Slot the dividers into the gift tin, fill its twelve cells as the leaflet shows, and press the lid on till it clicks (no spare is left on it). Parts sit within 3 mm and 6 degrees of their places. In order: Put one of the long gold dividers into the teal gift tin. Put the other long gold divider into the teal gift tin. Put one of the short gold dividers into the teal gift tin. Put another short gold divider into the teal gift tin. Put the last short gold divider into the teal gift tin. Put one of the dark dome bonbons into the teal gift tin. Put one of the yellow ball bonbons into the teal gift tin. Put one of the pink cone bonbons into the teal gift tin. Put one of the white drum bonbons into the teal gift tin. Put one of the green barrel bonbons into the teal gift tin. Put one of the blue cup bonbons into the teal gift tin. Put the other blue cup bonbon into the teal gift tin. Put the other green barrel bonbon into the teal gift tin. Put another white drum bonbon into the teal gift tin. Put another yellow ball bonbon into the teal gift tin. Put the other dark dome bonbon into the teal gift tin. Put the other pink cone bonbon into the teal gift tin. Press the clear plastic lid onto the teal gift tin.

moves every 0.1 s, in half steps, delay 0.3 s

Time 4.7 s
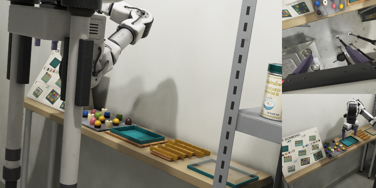C510 R412533632499600500571500430110e499500625

R577548512500526500500
R593558514500530500460
R599562513500532500460
R601562514500532500460
R601562516500534500460
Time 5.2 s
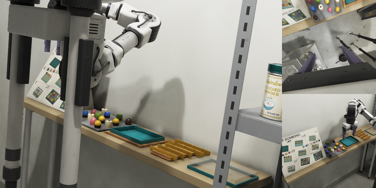C510 R424541634499600500560500420073e513506619

R601562516500534500465
R601562514500534498500
R602560510500532498500
R602558506500532498500
R606554494500532500500
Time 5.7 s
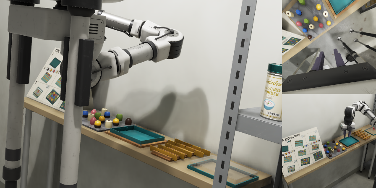C510 R449557638499600500535501406019e533518602

R607546482500534500500
R607538468500534500500e541516376
R606532460500534498500e528492369
R605530452500532498500
R605528452500532500500
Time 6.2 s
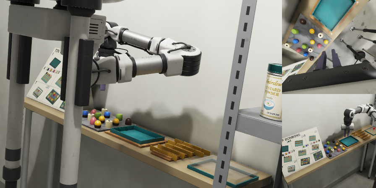C510 R476570637499600500507500400019e546528577

R605530452500532500500
R605528452498534500500
R604528449498534498500
R605528452500534498500
R605528452500532498500
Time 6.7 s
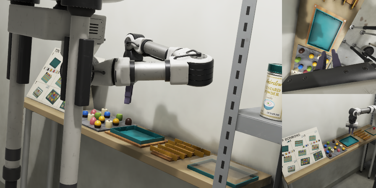C510 R503578625499600501479501402019e549532544

R605528452500532500500
R605528452498532500500
R605530452500534500500
R603530453500534498500
R597532454500532498500
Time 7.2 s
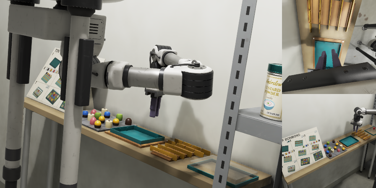C510 R529585612499600500452500412019e543537522

R573540465498524498500
R549548478500516498500
R523544491
R511530495500502500500e498520498
R502514500e500514500
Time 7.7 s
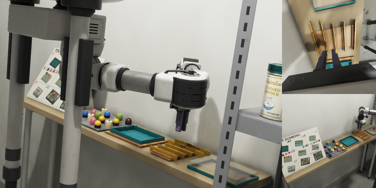C510 R552594601500600500431500427019e538542512

hold
hold
R498502500
hold
R502504500
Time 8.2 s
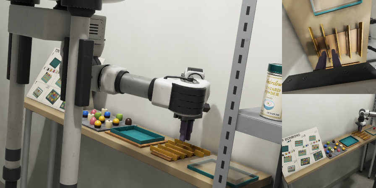C510 R554599601500600500430500429019e538545511

R508510499500502500500
R508520499
R506530499
R504532501
R502524500
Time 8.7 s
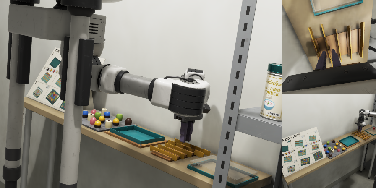C510 R555601600500600500429500429019e538546511

R500514500
hold
hold
hold
R500500500500502500482
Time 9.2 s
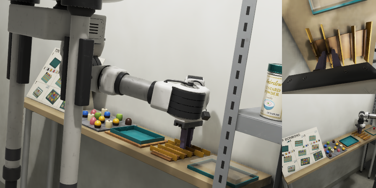C510 R555607600500600500429500429019e538548511

hold
hold
hold
hold
hold
hold
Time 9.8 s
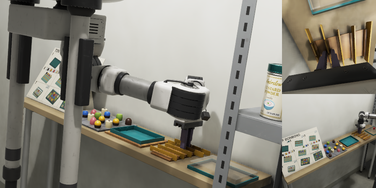C510 R555607600500600500429500430003e538548511

hold
R500486500
R498472502
R489450509
R473440519498500500500
R449452537498498498500
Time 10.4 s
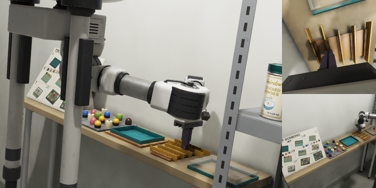C510 R555605600500600500429500430002e538547511

R426478555498498498500
R415496563e529496567
R413500565498500500500e530500577
R413500565498500498500e529502585
R413500565498500498500e526498590
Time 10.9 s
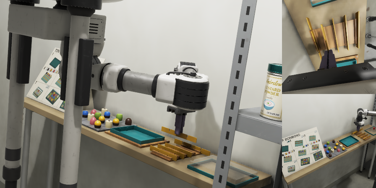C510 R544595609501600499429500429002e543541521

R415502563
R422502558498500500500
R435508548
R451514538
R471520522500498500500
